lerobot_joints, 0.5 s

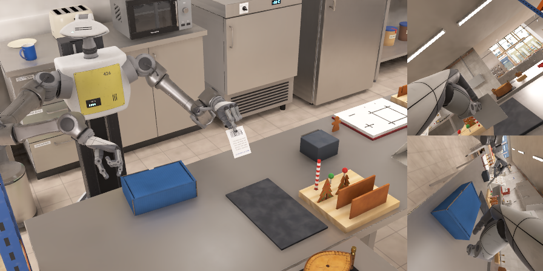R joints 66 60 -53 113 67 -55 -21, 716 -157 986, 56 -11 -82, 18 98 -1, 14, tips 15 29 134, 16 72 136, 7 47 80, -11 44 71. L joints 29 37 -9 113 4 -51 36, 752 340 1031, 77 -2 -63, -63 0 -77, 0, tips 17 -44 133, 18 -55 135, 7 -49 68, -11 -47 60. Torso joints 619. Base. Camera 2047 -480 1897, -77 40 -50, 49 87 -4
{"right_j1.pos": 65.7, "right_j2.pos": 59.7, "right_j3.pos": -52.8, "right_j4.pos": 113.2, "right_j5.pos": 67.1, "right_j6.pos": -55.1, "right_j7.pos": -21.4, "right_grip.pos": 14, "right_thumb_x.pos": 15.0, "right_thumb_y.pos": 28.8, "right_thumb_z.pos": 134.0, "right_index_x.pos": 16.4, "right_index_y.pos": 72.4, "right_index_z.pos": 135.6, "right_middle_x.pos": 7.2, "right_middle_y.pos": 46.5, "right_middle_z.pos": 80.3, "right_ring_x.pos": -10.9, "right_ring_y.pos": 43.6, "right_ring_z.pos": 71.3, "left_j1.pos": 28.7, "left_j2.pos": 36.7, "left_j3.pos": -8.9, "left_j4.pos": 112.8, "left_j5.pos": 4.1, "left_j6.pos": -51.1, "left_j7.pos": 36.5, "left_grip.pos": 0, "left_thumb_x.pos": 17.5, "left_thumb_y.pos": -43.7, "left_thumb_z.pos": 133.2, "left_index_x.pos": 18.3, "left_index_y.pos": -55.4, "left_index_z.pos": 135.1, "left_middle_x.pos": 6.9, "left_middle_y.pos": -48.8, "left_middle_z.pos": 67.7, "left_ring_x.pos": -10.6, "left_ring_y.pos": -46.9, "left_ring_z.pos": 60.1, "t1.pos": 618.7, "forward.pos": 0.0, "left.pos": 0.0, "turn_left.pos": 0.0}

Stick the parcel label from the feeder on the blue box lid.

{"right_j1.pos": 65.7, "right_j2.pos": 59.7, "right_j3.pos": -52.8, "right_j4.pos": 113.2, "right_j5.pos": 67.2, "right_j6.pos": -55.0, "right_j7.pos": -21.4, "right_grip.pos": 14, "right_thumb_x.pos": 14.7, "right_thumb_y.pos": 28.9, "right_thumb_z.pos": 134.0, "right_index_x.pos": 16.3, "right_index_y.pos": 71.5, "right_index_z.pos": 135.5, "right_middle_x.pos": 7.1, "right_middle_y.pos": 46.6, "right_middle_z.pos": 80.4, "right_ring_x.pos": -10.9, "right_ring_y.pos": 43.6, "right_ring_z.pos": 70.7, "left_j1.pos": 32.8, "left_j2.pos": 23.6, "left_j3.pos": -17.4, "left_j4.pos": 115.4, "left_j5.pos": -10.3, "left_j6.pos": -59.3, "left_j7.pos": 38.4, "left_grip.pos": 0, "left_thumb_x.pos": 16.5, "left_thumb_y.pos": -51.9, "left_thumb_z.pos": 130.3, "left_index_x.pos": 20.0, "left_index_y.pos": -45.2, "left_index_z.pos": 131.4, "left_middle_x.pos": 6.9, "left_middle_y.pos": -48.0, "left_middle_z.pos": 68.2, "left_ring_x.pos": -10.6, "left_ring_y.pos": -46.3, "left_ring_z.pos": 60.2, "t1.pos": 618.7, "forward.pos": 0.0, "left.pos": 0.0, "turn_left.pos": 0.0}
